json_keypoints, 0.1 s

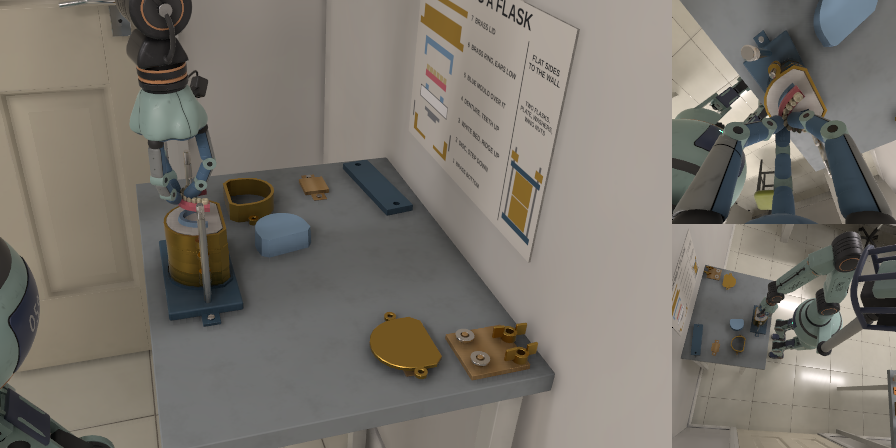R 272 52 145, 3 0 -100, 48 -88 1, 4, tips 0 -8 146, 13 6 147, -8 3 147. Base. Camera 245 -788 605, 24 82 -53, 96 -27 3
{"arm": {"points": [268.8, 52.2, 265.0, 266.2, 62.8, 144.9, 277.7, 41.6, 145.2], "thumb": [0.0, -8.1, 145.9], "index": [12.6, 6.1, 147.2], "middle": [-7.7, 2.6, 146.6]}, "base": [0.0, 0.0, 0.000]}

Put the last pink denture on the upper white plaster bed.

{"arm": {"points": [266.0, 53.5, 256.2, 263.6, 62.8, 136.2, 273.1, 45.2, 136.3], "thumb": [0.0, -3.0, 143.2], "index": [2.3, 1.1, 142.1], "middle": [1.7, -1.2, 141.7]}}
